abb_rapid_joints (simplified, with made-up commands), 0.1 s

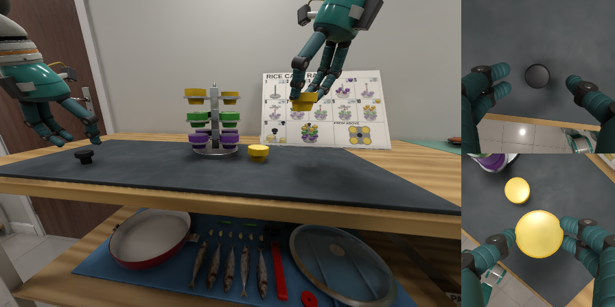R joints 142 82 -109 118 -76 61 -60, 502 -192 167, 31 18 -93, 50 -86 0, 44, tips 0 -31 145, 12 30 147, -12 30 147. L joints 118 84 -99 107 -91 58 -51, 567 294 72, 35 -6 -93, -18 -98 0, 59, tips 0 39 145, 12 -37 146, -12 -38 146. Torso joints 417. Camera 193 -10 143, 95 -10 -30, -11 -99 0
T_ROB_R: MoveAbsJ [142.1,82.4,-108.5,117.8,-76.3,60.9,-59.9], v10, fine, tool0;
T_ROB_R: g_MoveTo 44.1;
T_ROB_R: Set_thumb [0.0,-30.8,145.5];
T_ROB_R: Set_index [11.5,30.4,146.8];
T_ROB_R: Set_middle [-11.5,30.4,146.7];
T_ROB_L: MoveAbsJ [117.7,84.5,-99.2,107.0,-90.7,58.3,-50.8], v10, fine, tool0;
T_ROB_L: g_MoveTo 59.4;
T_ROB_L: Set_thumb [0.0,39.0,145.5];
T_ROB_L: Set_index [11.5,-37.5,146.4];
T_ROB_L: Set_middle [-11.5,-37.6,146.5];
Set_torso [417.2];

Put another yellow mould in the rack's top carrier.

T_ROB_R: MoveAbsJ [142.6,74.7,-105.5,112.4,-74.0,62.3,-57.1], v400, fine, tool0;
T_ROB_R: g_MoveTo 29.7;
T_ROB_R: Set_thumb [0.0,-22.2,143.8];
T_ROB_R: Set_index [11.5,22.7,145.6];
T_ROB_R: Set_middle [-11.5,24.1,145.8];
T_ROB_L: g_MoveTo 60.2;
T_ROB_L: Set_thumb [0.0,39.5,145.5];
T_ROB_L: Set_index [11.5,-37.8,146.4];
T_ROB_L: Set_middle [-11.5,-37.9,146.5];
